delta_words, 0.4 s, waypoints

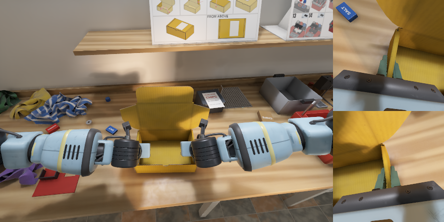R 104 534 325, -1 82 58, 100 -1 3, 12. L -114 546 318, -1 84 54, 100 0 2, 10. Base. Head 0 46. Camera 571, 0 71 70, 100 0 0

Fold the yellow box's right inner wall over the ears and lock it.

R left 1 down 2 away 3 tipaway 0 close 4 L left 1 down 19 away 2 tipaway 2 close 1 B500500500
